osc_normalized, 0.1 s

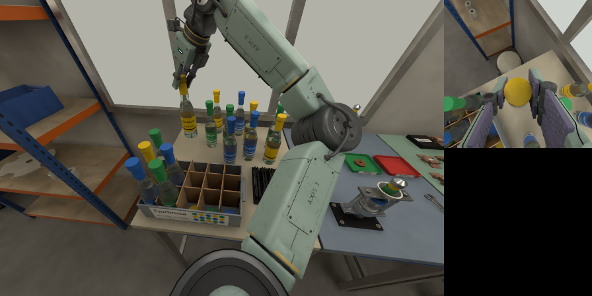R 730 197 342, 29 50 -81, 87 -49 1, 29. Base. Head 6 42. Camera 239 9 506, 74 8 -67, 11 -99 0

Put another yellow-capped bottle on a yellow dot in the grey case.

[-0.130, -0.061, -0.003, 0.003, -0.003, 0.070, 1.00, 0.000, 0.000, 0.000, 0.000, 0.000]
